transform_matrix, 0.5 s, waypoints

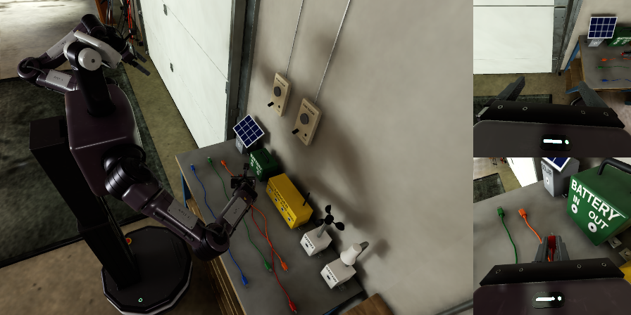R 551 -48 880, 33 74 -59, 91 -41 1, 15. L 272 503 1232, 63 -3 -77, -10 -99 -4, 110. Base. Camera 99 -764 1909, 34 60 -73, 90 -43 7
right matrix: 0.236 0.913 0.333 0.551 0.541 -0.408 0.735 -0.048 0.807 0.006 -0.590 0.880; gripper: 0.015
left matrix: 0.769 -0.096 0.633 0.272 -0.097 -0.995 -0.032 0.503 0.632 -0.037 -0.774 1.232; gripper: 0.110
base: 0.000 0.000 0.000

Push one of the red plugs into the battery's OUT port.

right matrix: 0.416 0.701 0.579 0.553 0.412 -0.713 0.567 -0.051 0.811 0.003 -0.586 0.896; gripper: 0.000
left matrix: 0.768 -0.096 0.633 0.272 -0.098 -0.995 -0.032 0.504 0.633 -0.038 -0.773 1.232
